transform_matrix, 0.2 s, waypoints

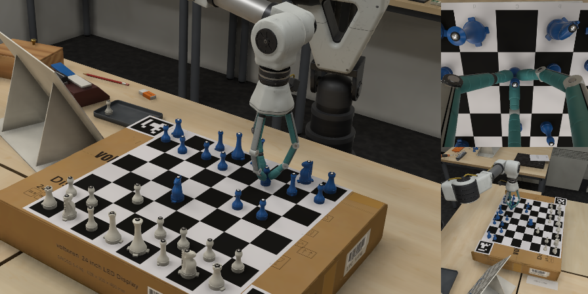R 610 16 131, -1 0 -100, 66 75 0, 7, tips 0 -9 200, 9 5 200, -9 5 200. Base. Camera 1760 398 815, -82 -35 -46, -41 91 4
matrix: -0.750 0.661 -0.006 0.610 0.661 0.750 0.000 0.016 0.005 -0.004 -1.000 0.131; gripper: 0.007; thumb: 0.000 -0.009 0.200; index: 0.009 0.005 0.200; middle: -0.009 0.005 0.200
base: 0.000 0.000 0.000

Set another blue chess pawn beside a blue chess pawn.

matrix: -0.750 0.661 -0.006 0.609 0.661 0.750 0.000 0.016 0.004 -0.004 -1.000 0.143; gripper: 0.000; thumb: 0.000 -0.006 0.198; index: 0.004 0.002 0.197; middle: -0.004 0.002 0.197
